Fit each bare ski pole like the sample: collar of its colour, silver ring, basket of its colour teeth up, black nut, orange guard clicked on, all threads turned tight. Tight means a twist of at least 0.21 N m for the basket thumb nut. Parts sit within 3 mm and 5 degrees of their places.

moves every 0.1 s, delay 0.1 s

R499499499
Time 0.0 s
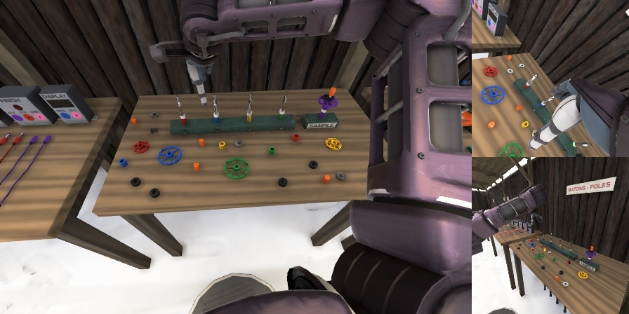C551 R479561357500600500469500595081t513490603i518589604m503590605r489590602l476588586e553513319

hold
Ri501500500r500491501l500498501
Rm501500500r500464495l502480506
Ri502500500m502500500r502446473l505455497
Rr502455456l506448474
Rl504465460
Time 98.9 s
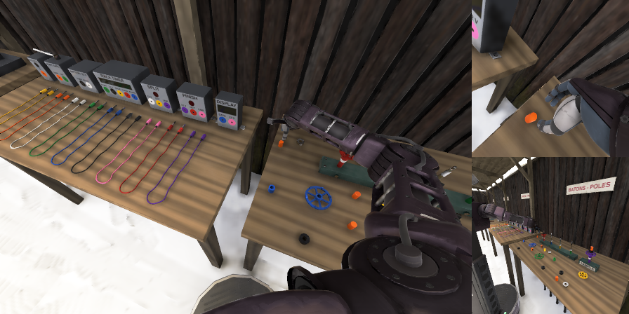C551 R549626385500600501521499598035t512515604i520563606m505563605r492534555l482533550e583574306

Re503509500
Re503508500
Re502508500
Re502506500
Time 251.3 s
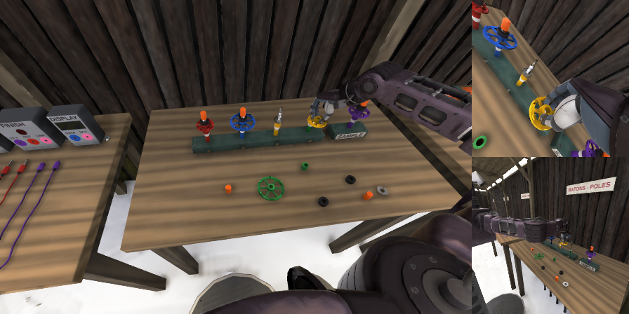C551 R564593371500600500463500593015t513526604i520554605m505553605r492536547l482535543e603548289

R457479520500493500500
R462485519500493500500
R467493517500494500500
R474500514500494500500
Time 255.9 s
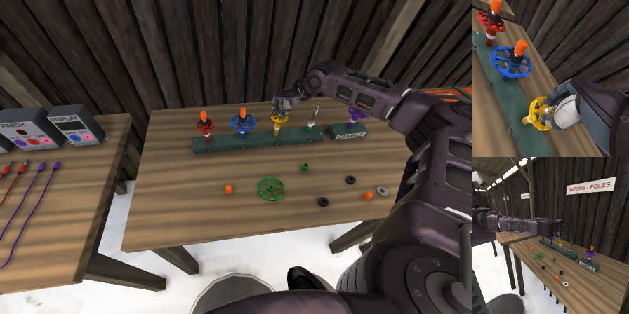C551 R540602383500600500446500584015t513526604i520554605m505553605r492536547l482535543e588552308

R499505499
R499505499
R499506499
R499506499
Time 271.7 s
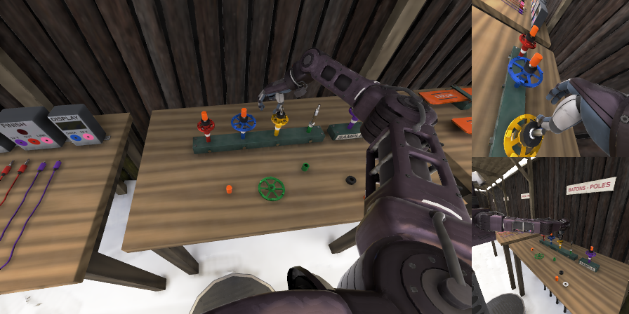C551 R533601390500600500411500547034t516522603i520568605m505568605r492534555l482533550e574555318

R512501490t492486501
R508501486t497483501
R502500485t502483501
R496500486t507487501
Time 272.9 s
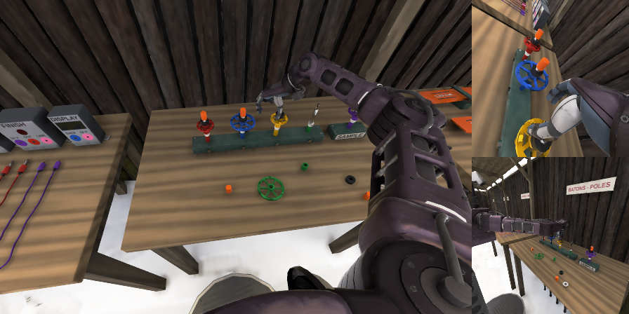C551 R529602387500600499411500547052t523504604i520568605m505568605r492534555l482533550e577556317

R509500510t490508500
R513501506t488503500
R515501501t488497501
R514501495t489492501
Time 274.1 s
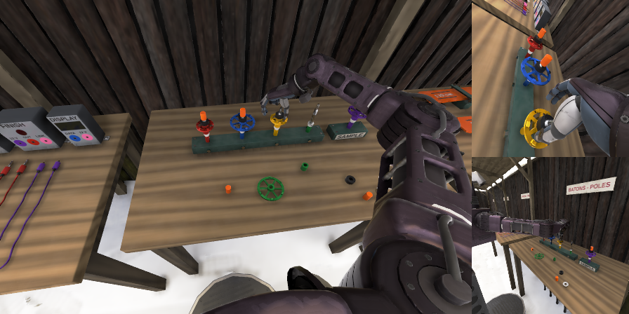C551 R534602384500600500411500546056t510500604i520568605m505568605r492534555l482533550e580556314

Rt505507500
Rt499507500
Rt497506500
R498499499t495506500
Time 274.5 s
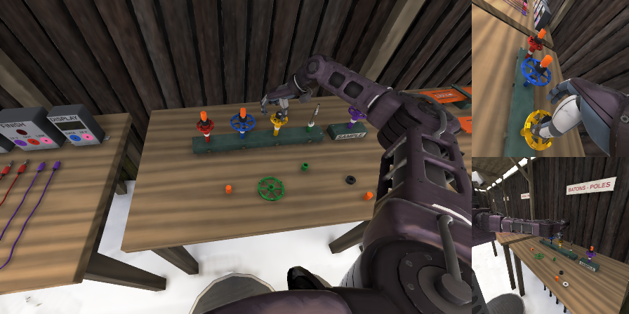C551 R534602384500600500411500546050t517505604i520568605m505568605r492534555l482533550e581556314

R495499500t495506500
R493499500t495507500
R492499501e497497502
R492500502t495510499
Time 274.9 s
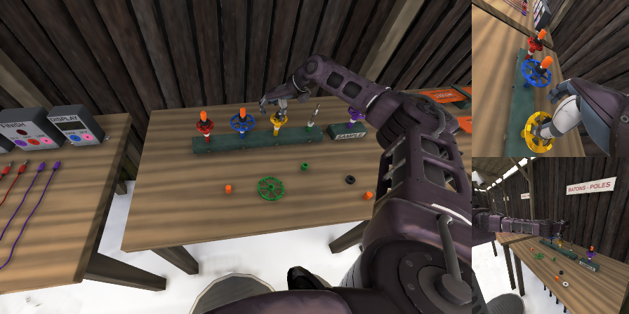C551 R533602384500600500411500547051t515504605i520568605m505568605r492534555l482533550e580556315

R493500504
R493500505t494512499
R493499506t494514499
R493499507t493516499
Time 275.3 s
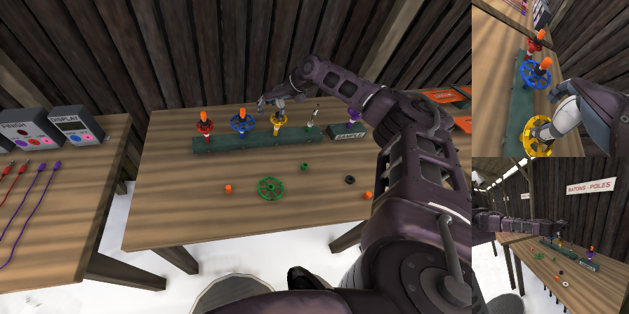C551 R531603385500600499412500547053t516502604i520568605m505568605r492534555l482533550e579556316

R499501500500500500500t492518499
Rt490520499
Rt490520498
Rt491518498
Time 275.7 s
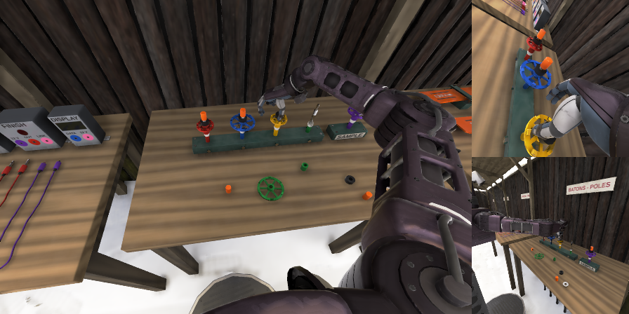C551 R531603384500600499412500548050t515506604i520568605m505568605r492534555l482533550e579556316

Rt491518498
Rt491518498
R495500501t496507500i500499500
R493499496t498510500i500496500m500497500r500500499l500500499
R498498494t499516498i499493499m500493499r500500497l500500498
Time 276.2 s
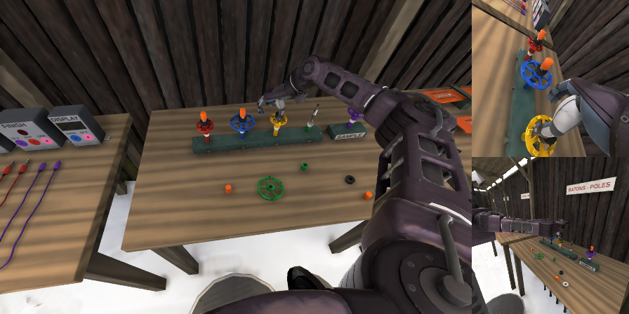C551 R531603383500600499412500548047t514508605i520567605m505568605r492534555l482533550e579556315

R510499494t500519497i499490499m500490498l501500498
R520499498t500497500i500501500m500500501r500500501l500500501
R523499505m500504501
R520500508t496482503l500500501
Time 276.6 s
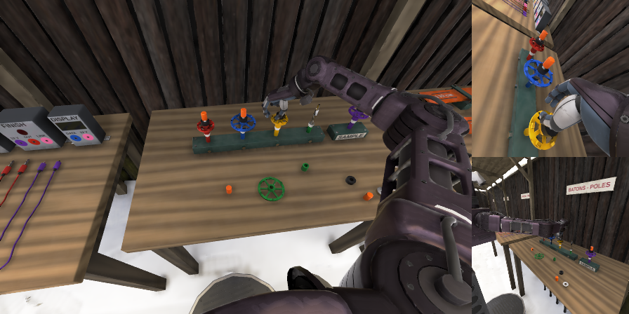C551 R535602382500600499412500547022t518527602i519561605m505562605r492534554l482532549e583555313

R512501506t492484501
Rt494493500
Rt499500499
Rt501504500
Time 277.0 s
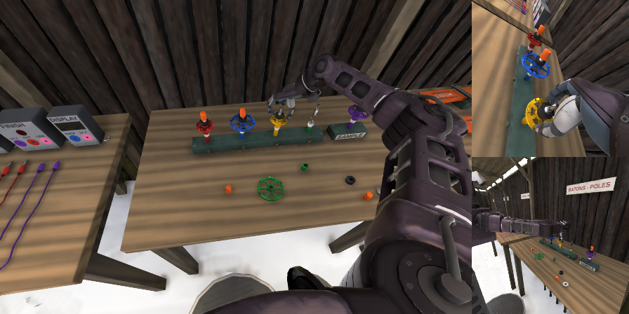C551 R539602384500600499412500547044t511509604i520565605m505566605r492534555l482533550e582556313

hold
R500499499t501506500i500495500m500495500
R501498499t500505500
R502497498t500505500
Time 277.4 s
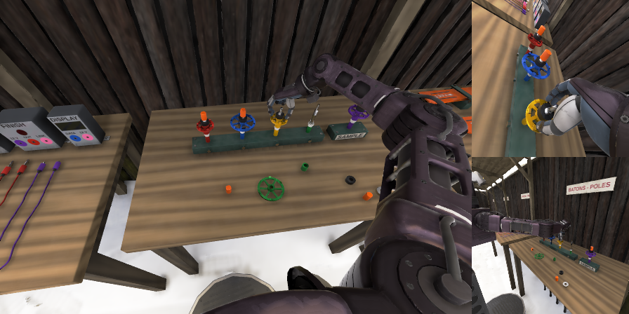C551 R539602384500600499412500547037t513514604i520563605m505564605r492534555l482533550e582556313

Rt500504500i500496500m500495500
Rt500504500i500496500m500495500
Rt500504500m500495500
Rt500504500i500496500m500495500
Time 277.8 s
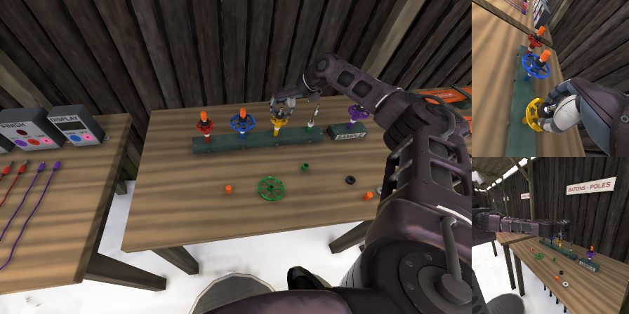C551 R540602383500600499412500547028t513518604i520559605m505559605r492534555l482533550e583555313

Rt500499500i500501500m500495500
Rt500506499i500498500m500498499
Rt501517495i499493498m500493497r500500498l500501499
Rt502523493i499490498m500492496l500500498
Rt502518495i499493498m500493497r500500497
Rt502519494i499491497m499491496l501500498
R499499498500506500500t503519494r500500498l501500498
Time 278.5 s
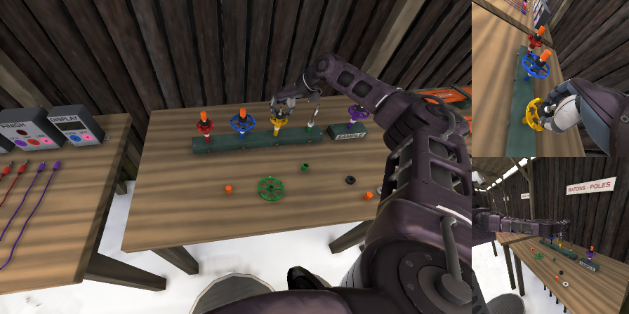C551 R540602383500600499412500547022t512521604i520557605m506556605r492534553l482533548e583555312

R499499498500516500500r500500498
R499499499500523500500i498492498r500500498l500500498
R499499499500526500500t505521493i498492498m500490496r500500498l500500498
R500499500501527500500t506523492i498490497m500488495r499500498
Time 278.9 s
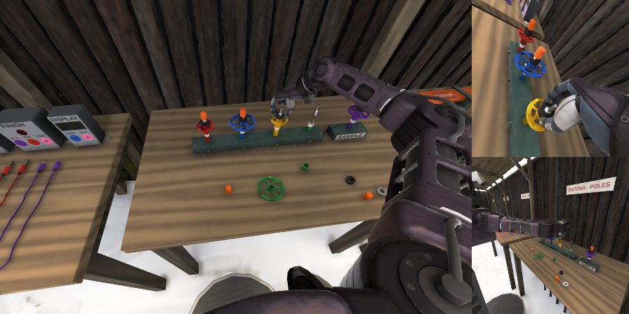C551 R540602383500600499422501562022t511521604i520556605m505556605r492534551l483533546e586555310

R500499500500528500500t507526491i498489497m500486495r499500498l500501498e506492496
R500499500500528500500t508527490m499486494
R500499500500528500500m499485494r500501499
R501499500500527500500t511527489r500501499l500501499
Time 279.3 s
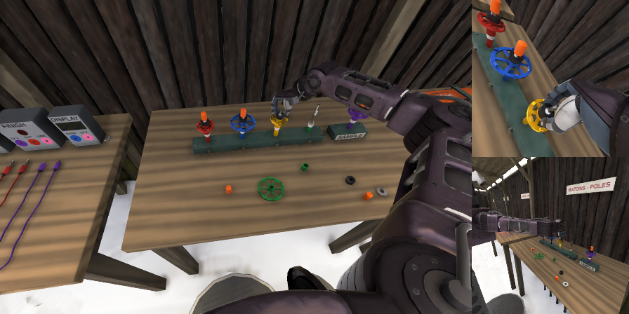C551 R540602383500600499451501587021t508522604i520555605m506557605r491534549l482534544e589552308

R501499500500528500500
R501499500500525500500
R502499500500518500500t513527490m497484493r500501499
R502499500500513499500
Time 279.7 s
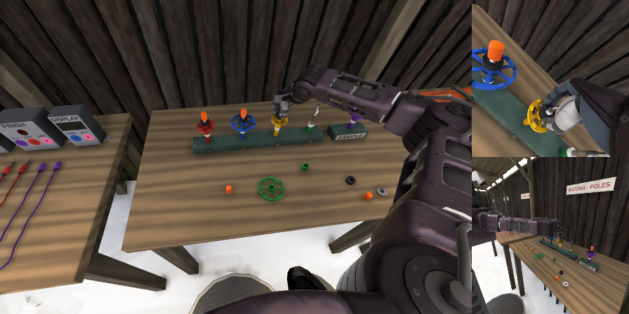C551 R539602383499600500485500599021t507522603i520554605m507557605r492534548l482535543e588552309

R502499500500511499500t515527489m498483492
R502499500500510500500i497490496m500485493r500501500
R498499499499509500500i497487496m500490496
R497499499499513500500
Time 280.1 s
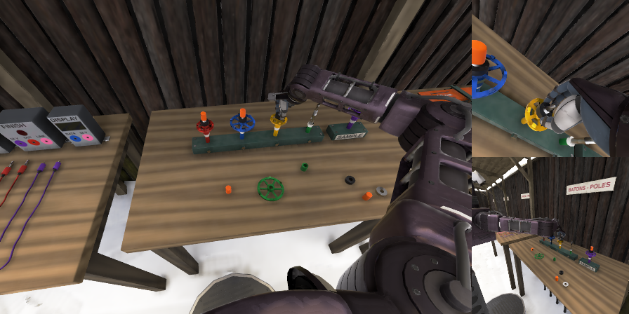C551 R540602383499600500500500600020t511522604i520556605m505553604r492535547l482535543e586553310

R497499499500520500500
R498499499500522500500
R498499500499517500500
R498499499499513500500t516527489i498487495m501489495e493495506
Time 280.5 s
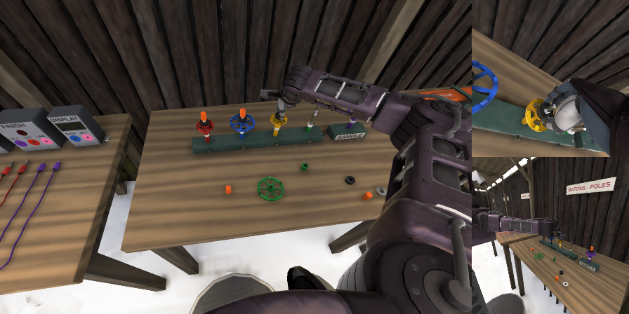C551 R540602383499600500523500597019t507523603i520555605m504554604r492536547l482535543e583553312

R498499499500510499500
R497499499500510499500t518527489
R497499499499510500500e493496505
R497499499499510500500t519527488i496487495m499489495
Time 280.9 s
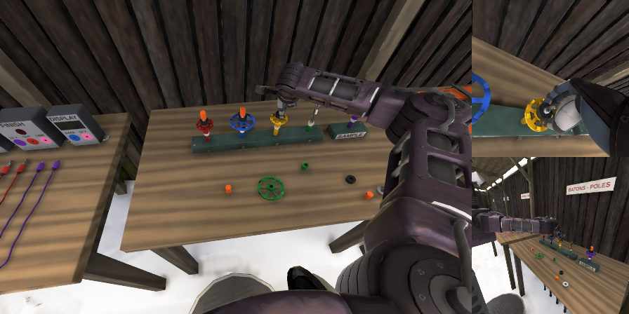C551 R540601383500600501537500593018t507524603i521555605m505554604r492536547l482535543e581551314

R496499500500510500500e493494505
R493499501500509500500i498485495m499494498e490493507
R493499502499509501500t517525489m500497499e490491507
R493499502499509501500e491488507
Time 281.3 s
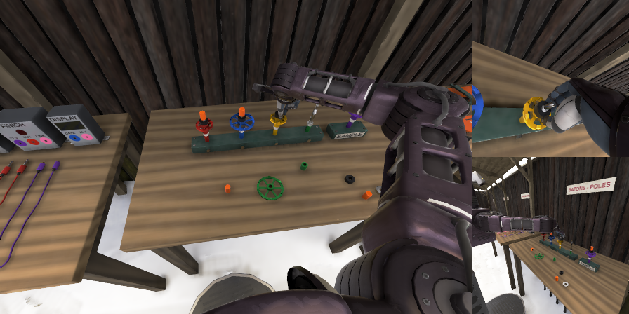C551 R541602383500600501549500587014t509525603i519556605m504548602r492536547l482535543e578550316

R493499502500509500500
R492499502500513500500
R492500503499520501500i497484494e475471512
R493499503500520500500e474469511
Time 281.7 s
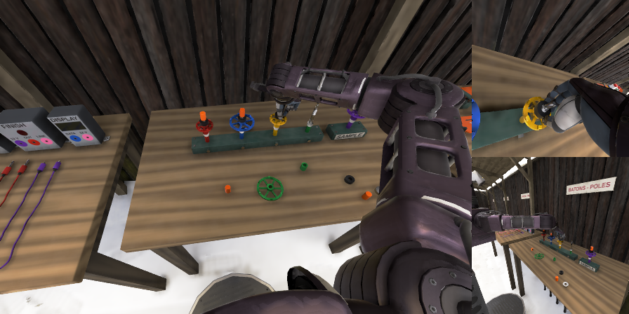C551 R540602383500600500561500579014t508526603i521556605m505549603r492536547l482535543e575545319

Rt508522491i498488496m500494497
Rt509525490i497484495m500489496
R494498503499501501500
hold
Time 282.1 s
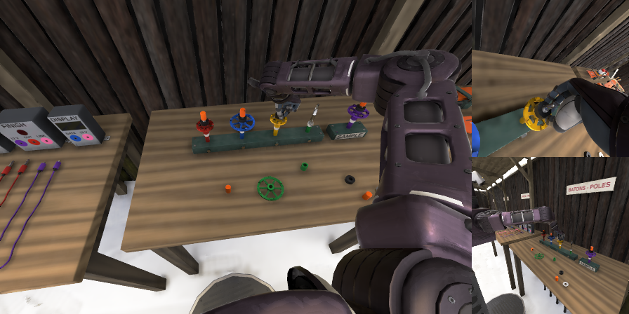C551 R541602383500600501574500567011t504529602i521555605m504549603r492536547l482535543e569538321

Rt511525490i497484495m500489496
R497500500500500500500
hold
Rt512524490i498483495m500488495
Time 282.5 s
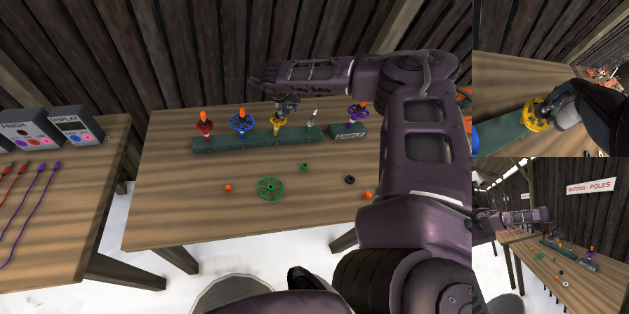C551 R541602383500600500575500567009t503530602i520554605m505548604r492536547l482535543e569538321

R497500501
R499500500500500500500
Rt512525490i496482494m499488494
hold
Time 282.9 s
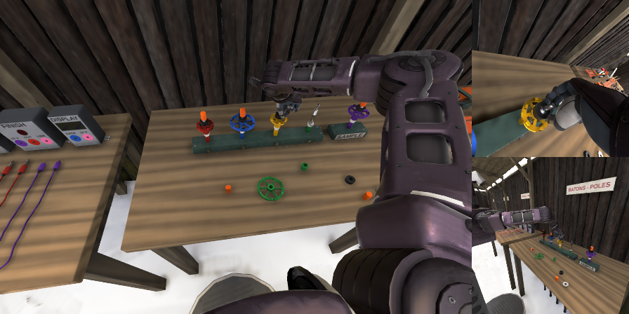C551 R542602383500600501575499566005t503532602i522553606m506545604r492536547l482535543e570538321

hold
Rt510519491i494483494m497489495
Rt509514492i495484494
Rt509512492
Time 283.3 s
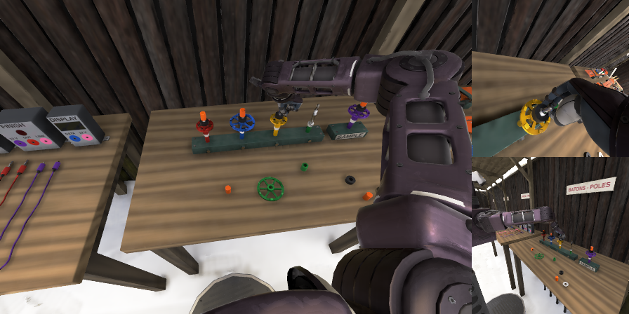C551 R542602383500600501575499566000t506544599i521548605m508546605r492536547l482535543e570537320

hold
Rt509508494i496487494m498490494
Rt507492501i497498498m499502499r500500502l501499503
Rt506474505i498512500m500516501r500499503l501498506
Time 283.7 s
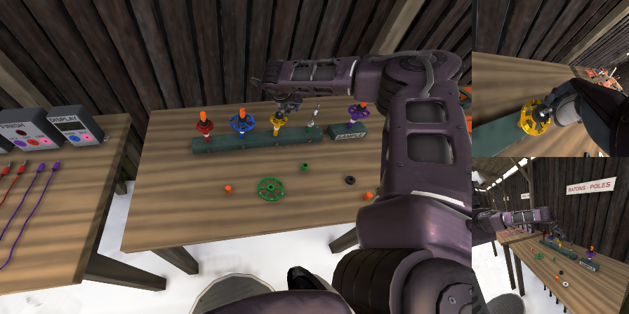C551 R542602383500600501575499566000t506544598i522547605m506547606r492536547l482535543e570538320

Rt505467505i500517500m500521501r500498507
Rt506462507i501518500m500517501
Rt509463506i499510500m500508500l500500502
Rt511471503
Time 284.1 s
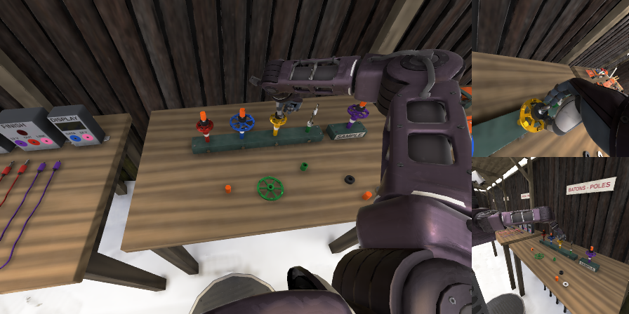C551 R541601383500600501575499566036t509517602i522565605m505567606r492534554l483533549e570537321

Rt503495501r500500501l500500501
Rt498507500m500499499r500500501
Rt496512500
hold
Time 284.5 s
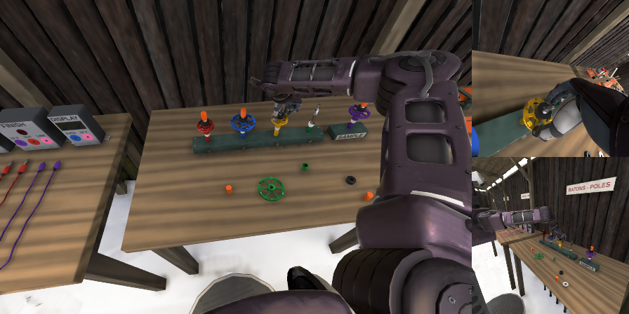C551 R542602383500600501575499566050t515504604i520566605m505567606r492534555l482533550e570538320

Rt499505501
hold
hold
R496499500
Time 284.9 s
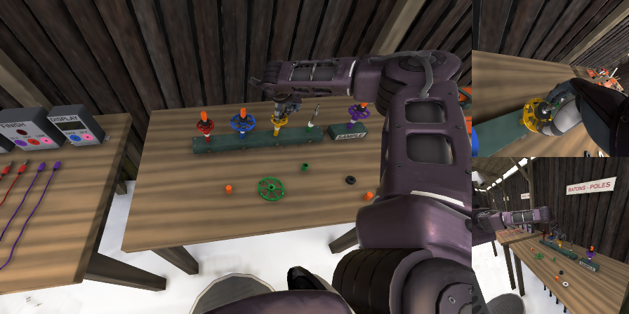C551 R542602383500600501575500566041t513513604i520566605m505566605r492534555l482533550e570538320

R491498503500499501500
R490498504499488501500e499492499
R494499502499468500500
R499499499500453500500
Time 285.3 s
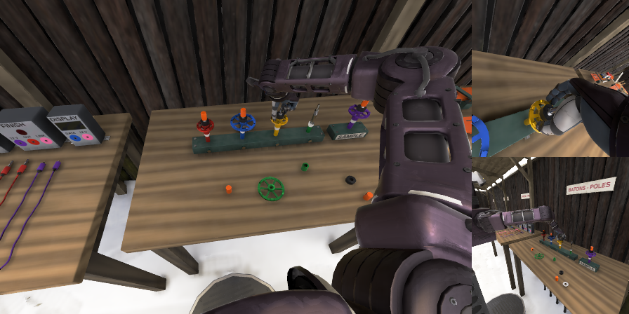C551 R539602384499600500566501575041t513513605i520566605m505566605r492534555l482533550e569537321

R501499497500447500500
R501499498501447501500
R499499499501449501500
R499499499500453500500e515504489
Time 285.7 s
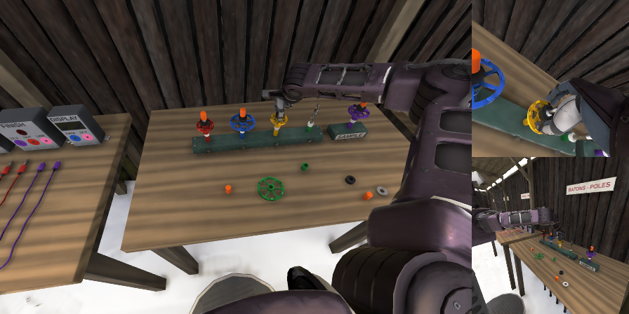C551 R539602384499600499499501600041t513513605i520566605m505566605r492534555l482533550e582538313

R499499500500456500500
R500498500501459500500
R500499500501459500500e500520502
R499499499500456500500e494527507
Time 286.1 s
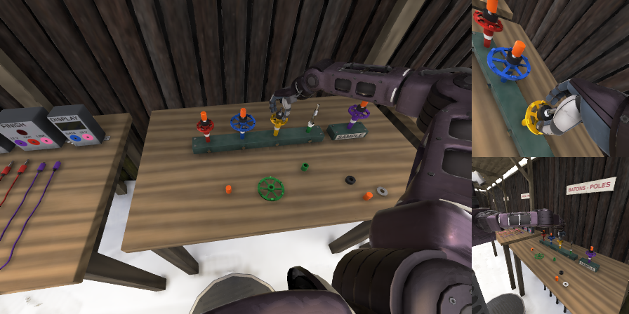C551 R539602384500600499442501581041t513513605i520566605m505566605r492534555l482533550e586540311

R499500498500458501500
R498499498501474501500
hold
hold
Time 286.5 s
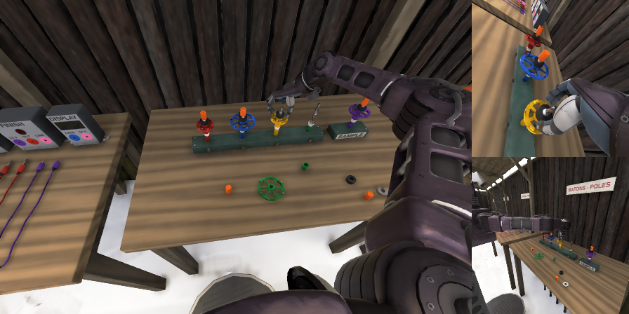C551 R539601384500600499412500547041t513513605i520566605m505566605r492534555l482533550e582548313

R500499498500500500500
hold
hold
R501500499t500504500i500495500m500495500
R503500498
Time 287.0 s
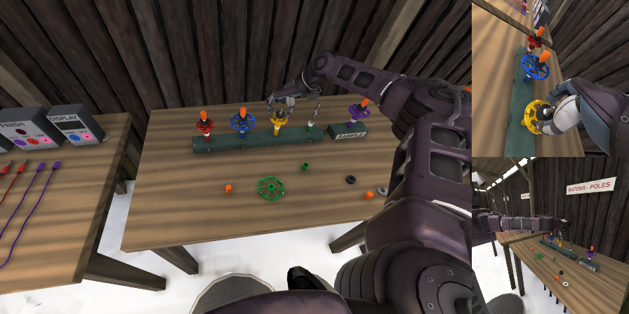C551 R539601384500600499412500547041t513513605i520566605m505566605r492534555l482533550e582548314

R503500497t500505500i500495500m500495500
Rt500505500i500495500m500494500
Ri500495500m500494500
Rt500505500i500495500m500494500
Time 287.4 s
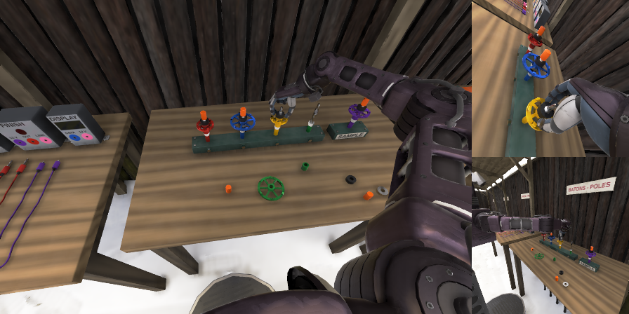C551 R540601384500600499412500547031t513517605i520561605m505561605r492534555l482533550e583548313

Rt500505500i500501500m500499500
Rt500502499i500499499m500498499
Rt501512496i499494498m500494497r500500499l500500499
Rt502522492i499487497m499488495r500500497l500500498
Rt503528489i498484496m499484494l501500498
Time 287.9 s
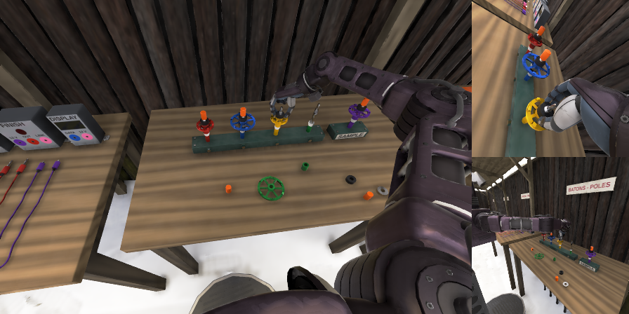C551 R540601384500600499412500547025t513521605i520559605m505558606r492534555l482533550e583548313

Rm499486494l501500498
Ri498485495r500500498l501500498
Rt502528489r500500498
Rr500500498l500500498
Rr500500498l500500498
hold
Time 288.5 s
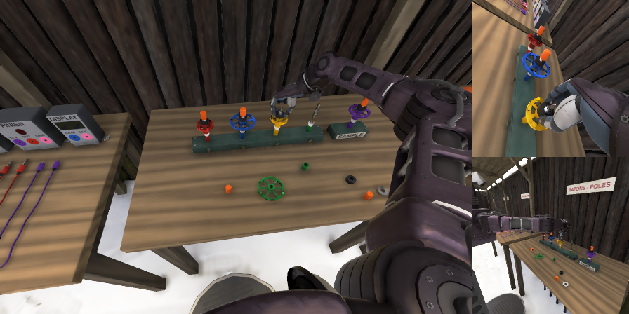C551 R540601384500600499412500547021t513522604i520557605m504554605r492534551l483533547e583548313

Rm501488495r500500498l500501498
hold
hold
Ri498485495r499501499l500501499
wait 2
R498499498500510500500
R498499498500521499500t501528489r500501499l500501499
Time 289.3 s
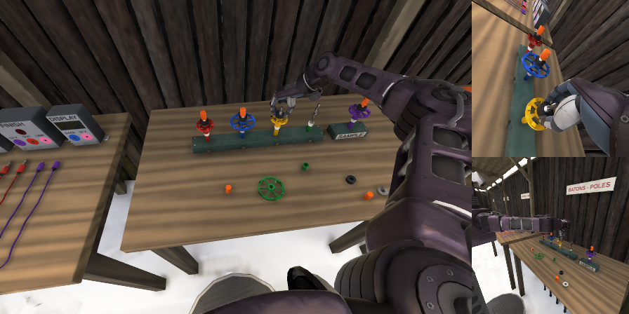C551 R540601384500600499412500548021t513522604i520557605m505554605r491534548l482534543e583548313

R499499498500526499500
R499499499500527500500
R499499499500527501500t507527489i498487496r500501500
R500498500500527501500
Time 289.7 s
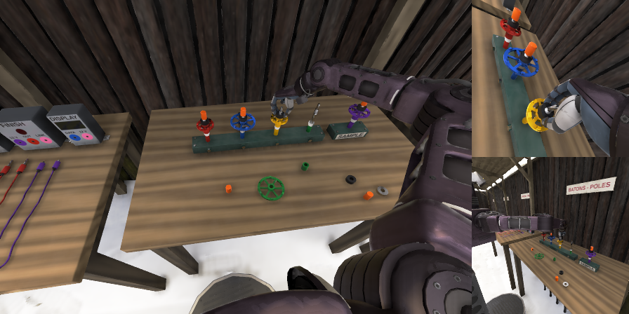C551 R540601384500600499432501573020t507523604i520555605m506555605r491535547l482535542e587546310

R500498500500527500500t512527489m498486494
R500499499500528500500e498492502
R499498499500528500500t516527490
R500498499500527500500
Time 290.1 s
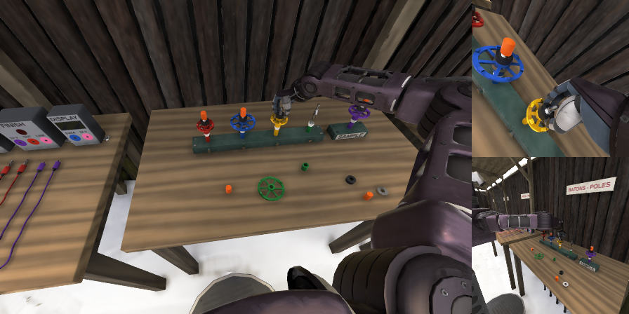C551 R540602383499600500468500595017t502525602i521554604m505555605r491536547l482535542e588544309

R500498499500521500500t520527490i497488496
R496498498500514500500i497486495m500492496
R494498498500510500500
R494498498500509500500t517524489i497485494m500495498
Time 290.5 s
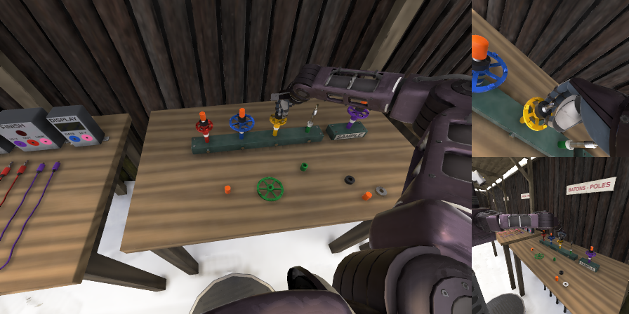C551 R540602384500600500494500600012t506527603i520555605m505549603r491536547l482535542e585543310

R494498498500509500500
R494498498499510500500t519524489
R493498498499516500500t510522491i499488496m500493497
R492497498500522501500t509524490i500484496m500492497
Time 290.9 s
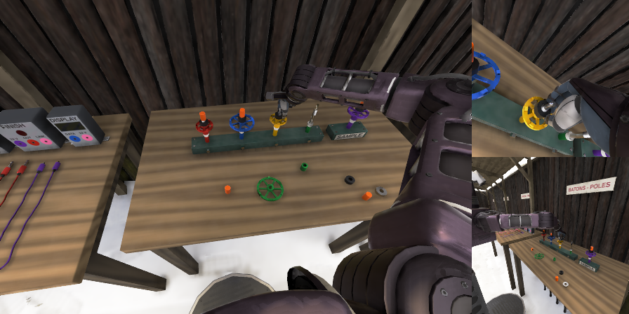C551 R541603383500600499509501600008t507530602i518555604m504546602r491536547l482535542e584543311

R490497499500525501500i500484496e484495511
R491497500500526500500t510522491m500494498e482496512
R491498499500526500500i497484494e480497513
R491498499500527501500e478492513
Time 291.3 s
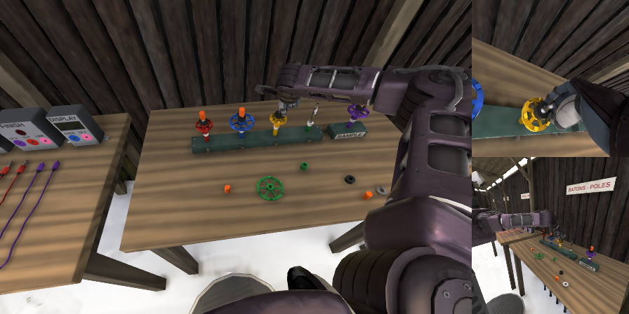C551 R541602383500600500544500590000t503537600i521552605m505544602r491536547l482535542e578541315

R490499499499526501500t512516493i497486495e474485513
R490499499499524500500e473485512
R491499499499516500500e481491508
Rt512510496i498485495m499487495
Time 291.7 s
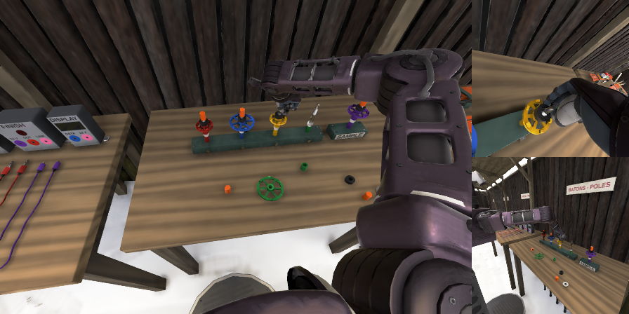C551 R541602384500600501573499568000t503545597i520550605m505547604r491536547l482535542e569537320

Rt512510496i498485494
Rm499486494
R498499499500500500500t512511495i496485494m499485493
Ri496485494
Rt512512494
